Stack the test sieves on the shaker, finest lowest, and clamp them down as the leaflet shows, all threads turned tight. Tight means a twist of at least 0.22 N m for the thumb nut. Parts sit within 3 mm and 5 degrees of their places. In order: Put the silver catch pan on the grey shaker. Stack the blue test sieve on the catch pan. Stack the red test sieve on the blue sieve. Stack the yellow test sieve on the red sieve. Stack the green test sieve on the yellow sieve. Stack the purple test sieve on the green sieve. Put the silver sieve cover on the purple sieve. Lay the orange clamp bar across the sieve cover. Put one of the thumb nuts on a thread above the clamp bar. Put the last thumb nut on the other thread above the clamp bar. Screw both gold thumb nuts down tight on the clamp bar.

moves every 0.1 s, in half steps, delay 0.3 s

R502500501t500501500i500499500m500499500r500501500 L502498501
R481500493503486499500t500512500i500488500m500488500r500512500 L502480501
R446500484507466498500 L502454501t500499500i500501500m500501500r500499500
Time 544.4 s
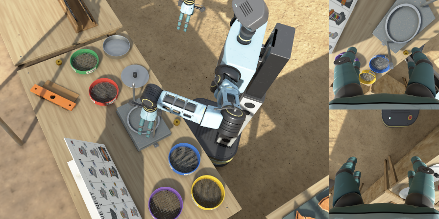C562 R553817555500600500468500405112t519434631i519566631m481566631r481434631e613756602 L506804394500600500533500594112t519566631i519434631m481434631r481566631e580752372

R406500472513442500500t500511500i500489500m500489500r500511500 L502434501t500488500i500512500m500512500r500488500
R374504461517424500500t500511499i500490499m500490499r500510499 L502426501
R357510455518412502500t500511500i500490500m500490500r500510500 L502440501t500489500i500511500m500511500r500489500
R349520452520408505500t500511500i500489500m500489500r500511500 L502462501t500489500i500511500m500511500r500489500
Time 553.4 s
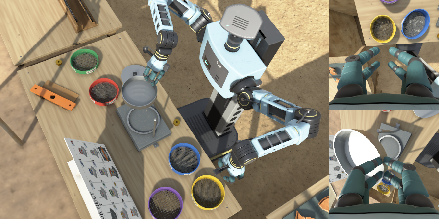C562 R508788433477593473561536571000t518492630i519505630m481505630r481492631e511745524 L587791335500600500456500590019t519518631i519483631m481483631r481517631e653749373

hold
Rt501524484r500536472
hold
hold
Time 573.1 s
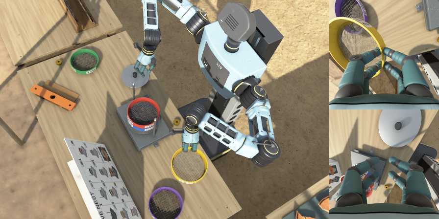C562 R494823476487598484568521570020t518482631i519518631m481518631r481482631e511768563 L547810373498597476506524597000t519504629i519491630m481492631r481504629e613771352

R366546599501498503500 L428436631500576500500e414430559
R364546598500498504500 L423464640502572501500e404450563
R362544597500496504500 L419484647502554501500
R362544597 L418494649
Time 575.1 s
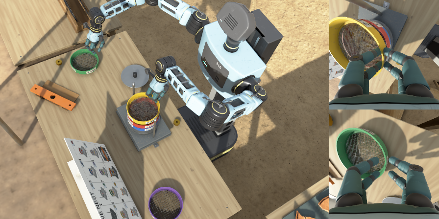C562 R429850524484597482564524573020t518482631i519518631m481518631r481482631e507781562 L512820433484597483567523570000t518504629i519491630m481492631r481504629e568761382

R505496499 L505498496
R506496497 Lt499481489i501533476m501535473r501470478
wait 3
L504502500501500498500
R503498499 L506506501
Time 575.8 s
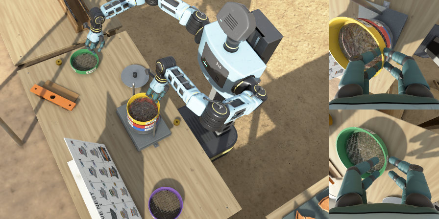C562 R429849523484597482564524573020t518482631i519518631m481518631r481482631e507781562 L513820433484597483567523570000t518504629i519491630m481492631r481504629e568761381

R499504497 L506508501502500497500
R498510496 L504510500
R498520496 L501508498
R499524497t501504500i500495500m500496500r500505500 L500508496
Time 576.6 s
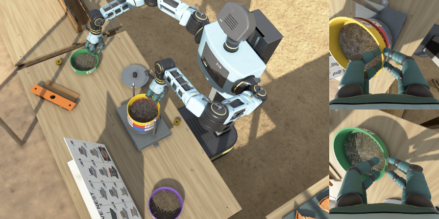C562 R428853523485597482564524573014t519485631i519515631m481515631r481485631e506782561 L513823433486598484568521570000t518504629i519491630m481492631r481504629e568762381

R503512499t500505500i500495500m500496500r500505500 L504512500t500495498i500510496m500511495r500492496
R503508499t500505500i500495500m500496500r500505500 Lt500501500i500499500m500499500r500501500
Rt500505500i500501500m500496500r500505500 Lt500503500i500497500m500497500r500503500
Rt500499500i500501500m500496501r500500499 L503498499t500504500i500495500m500495500r500504500
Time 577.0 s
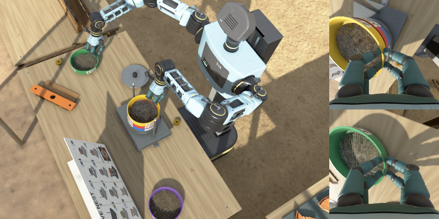C562 R428857523484597482564524573004t519490631i519510631m481511631r481490631e506783560 L513825433486598484568521570000t518505630i519491630m481492631r481505630e567763381

Rt500504498i500493497m500495498r500507497 Lt500511500i500490500m500491499r500511500
Rt500514492i500477488m500481489r500521488 Lt500511501m500492500r500510501
Rt500522487i500468479m500470479r500533478 Lt500508501i500497501m500495500
Rt500518491i500474485m500476485r500527484 Lt500503501
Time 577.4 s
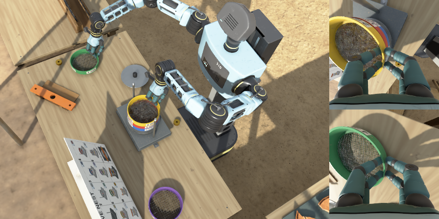C562 R428857523484597482564524573002t519492631i519510631m481509631r481491631e506783560 L513825433485598484568522570009t519510630i519485630m481487631r481510630e567763381

R505490499 L505492499
R506456497 L506460497502498501500
R513414489499500502500 L516426488501494503500
R534384464499502502500 L544424458501488503500
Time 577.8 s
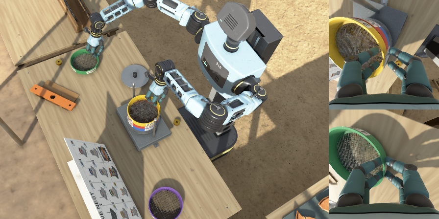C562 R428858523485597482564524573000t518493630i519507630m481507630r481493631e506783560 L513825433486598484568522570020t519518631i519482631m481482631r481517631e567763381

R561370438t501519489i500472482m500474483r500530481 L580444424499482502500e577472433
R580368416499504502500t501521487i500469479m500471480r500532477 L602474390500478500500e602490410
R590368406500504500500t500523485i500466476m500468477r500535474 L606498370500476500500e617506403
R595372402500504500500 L594518355498474499500e625524405
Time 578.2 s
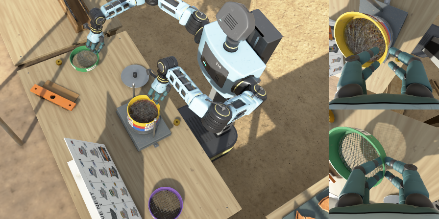C562 R432843519484597482564524573000t518493630i519507630m481507630r481493631e509780564 L518815428485598484564522574020t519518631i519482631m481482631r481518631e574759376

R595374402500504500500 L578532347498474499500
R598376401500504500500 L556544341498474499500
R598376401 L536552339498474499500
R601380396498504499500 L517560337498474499500
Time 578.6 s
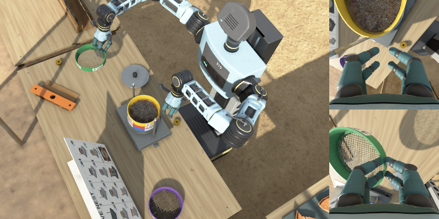C562 R446823504483597482566525571000t518494630i519507630m481507630r481493631e511775566 L532816406486597482553523582020t519518631i519482631m481482631r481518631e593761361

R602388393e486438451 L502566335497474498500
R610400388499504497500e487432442 L493570335497474498500e547540483
R615414383e487428433 L488570335496474500500
R620432377500504500500 L488570335497474501500
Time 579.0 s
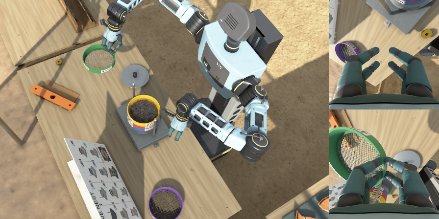C562 R461804488482597483567525569000t518494630i519507630m481507630r481493631e510768561 L536824381489597481541522588020t519518631i519482631m481482631r481518631e608770353

R625448373500504500500 L487570336497476501500
R627466370 L490574344496476500500
R628482368498504499500e499438393 L491576362496478500500
R629492366e503442385 L494570402
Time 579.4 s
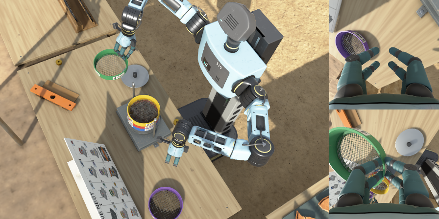C562 R479792469482597484569525568000t518494630i519507630m481507630r481493630e508757550 L533835355493598479529522593020t519518631i519482631m481482631r481518631e612775351

R630500369498504499500e512446378 L498560443
R627520374e514458374 L501540473
R616548384497504498500e514474379
R585588415497504498500e502498407
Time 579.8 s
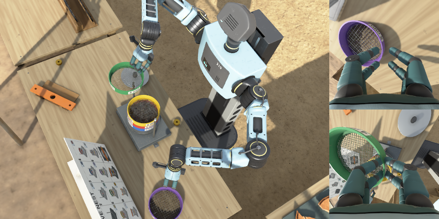C562 R498790448481597484570524567000t518494630i519507630m481507630r481493630e508747532 L532846337495597478520523595020t519518631i519482631m481482631r481518631e610779351

R554618450e490518437
R525616480e486526464
R512592495
R506554501498500499500
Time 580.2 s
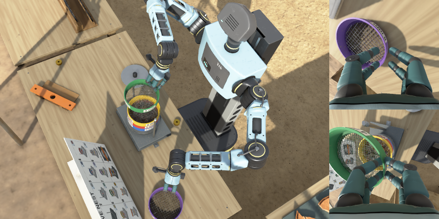C562 R513801432481597485572524565000t518494630i519507630m481507630r481493630e509745516 L532849336495597477520524595020t519518631i519482631m481482631r481518631e610780351

hold
hold
hold
R501500503t501523486i499467476m499468476r499534474
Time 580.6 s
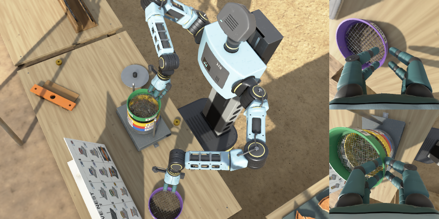C562 R514813431482597484572524565000t518494630i519507630m481507630r481493630e507747514 L532849336495597477520524595020t519518631i519482631m481482631r481518631e610780351

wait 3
R500500504 L500498504
R499500506 L499498506
hold
hold
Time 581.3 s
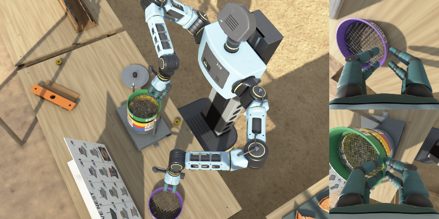C562 R514813431482597484572524565000t518494630i519507630m481507630r481493630e507748514 L532849336495597477520524595020t519518631i519482631m481482631r481518631e610780351

hold
hold
R501502503502500497500
R502506501507500492500
R502508501507500492500 L500504500
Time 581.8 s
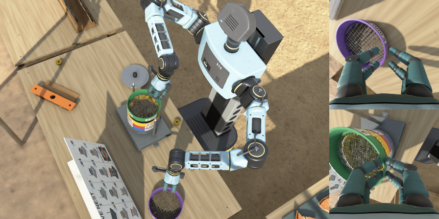C562 R514813432482597484572524565000t518494630i519507630m481507630r481493630e507748514 L532849336495597477520524595020t519518631i519482631m481482631r481518631e610780351

R499510502 L499510495
R497508501 L500520496
R497508501 L501524498497500501500t500495500i500505500m500504500r500495500
R498508499 L502526501
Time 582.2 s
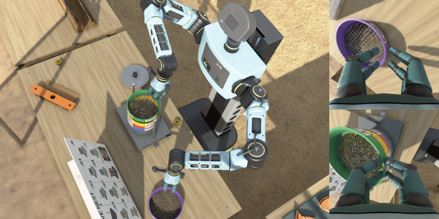C562 R514815431486598487573519565000t518494630i519507630m481507630r481493630e506749513 L531850336495597477520524595020t519518631i519482631m481482631r481518631e610781351

R499512502 L501526503t500495500i500505500m500504500
R502516504 L501524503t500495500i500505500m500504500r500495500
R504518505t501518490i499474484m499474483r499528482 L501520503t500495500i500505500m500504500r500495500
Rt500506497i500490495m500491495r500510495 L501512503t500495500i500505500m500504500
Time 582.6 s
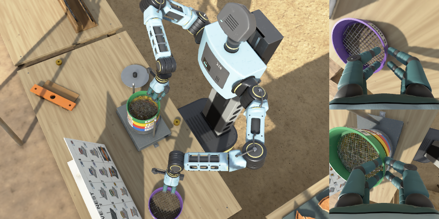C562 R513816431486598488573519565000t518494630i519507630m481507630r481493630e506750512 L531854335495597476519525595011t519513631i519487631m481485631r481514631e609782351

R502504504t500499500i500501500m500501500r500499500 L501508503t500495500i500505500m500504500r500495500
Rt500497500i500503500m500503500r500497500 Lt500495500i500501500m500504500r500495500
Rt500495500i500505500m500504500r500495500 Lt500501500m500504500
Rt500490500i500509500m500510500r500490500 Lt500491496i500516493m500513494r500488494
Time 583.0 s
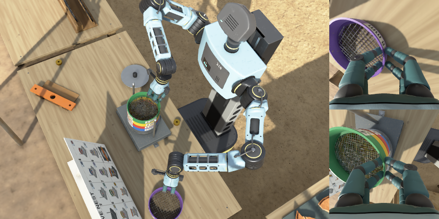C562 R514819431486598487573519565000t518493630i519508630m481508630r481492631e506750512 L531857335495597476520525595001t518508631i519491632m481489631r481509631e608783351

Ri500509500 Lt500483490i500530482m500527484r500476485
Ri500506500m500506500r500494500 Lt500476484i500538472m500535474r500467474
Rt500498500i500502500m500502500r500498500 Lr500468475
R501492503m500500501 L501492503t500478486r500469476
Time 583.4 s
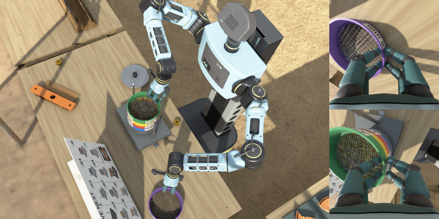C562 R514818431486598487573519565016t518484631i519516631m481516630r481484631e506750512 L531857335495597476520525595000t519505631i519492631m481491631r481505630e608783351

R500462504501502498500 L502460504
R497432514t500493500i500507500m500507500r500493500 L500422509
R480428551503506495500t500492500i500509500m500509500r500491500 L496388532500500500500
R462446591504508493500 L491366560e499450506
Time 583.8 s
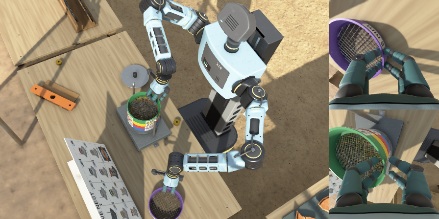C562 R514817431486598488573519565020t518482631i519518631m481518631r481482631e506750512 L531856335495597476520525595000t519504630i519492631m481492630r481504630e609783351

R445480625507512492500 L489358581
R436512641508512491500 L483358594
R436542641508514491500e494542621 L485360600498508499500
R439566636508514491500 L485362600498518499500
